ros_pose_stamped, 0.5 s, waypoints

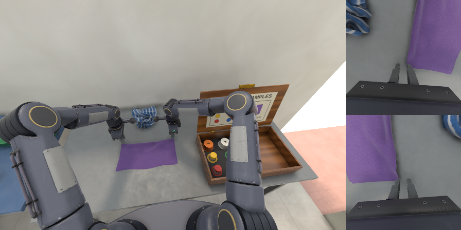R 543 -77 841, 0 -1 -100, 100 0 0, 18. L 545 216 844, 0 0 -100, -100 0 0, 18. Base. Head -8 47. Camera 53 -11 1544, 67 -9 -73, -14 -99 0
right_pose: {position: {x: 0.5435, y: -0.0765, z: 0.8407}, orientation: {x: 0.706, y: 0.708, z: -0.004, w: 0.002}}
right_gripper: {position: 0.0182}
left_pose: {position: {x: 0.5447, y: 0.2157, z: 0.8444}, orientation: {x: 0.706, y: -0.708, z: -0.001, w: 0.001}}
left_gripper: {position: 0.0180}
base: {forward: 0.0000, left: 0.0000, turn_left: 0.000}
head: {pan: -0.138, tilt: 0.821}

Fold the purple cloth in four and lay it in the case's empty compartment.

right_pose: {position: {x: 0.5448, y: -0.0767, z: 0.8582}, orientation: {x: 0.706, y: 0.708, z: -0.004, w: 0.002}}
left_pose: {position: {x: 0.5464, y: 0.2153, z: 0.8613}, orientation: {x: 0.706, y: -0.708, z: -0.002, w: 0.001}}
base: {forward: 0.0001, left: 0.0000, turn_left: 0.000}
head: {pan: -0.141, tilt: 0.821}
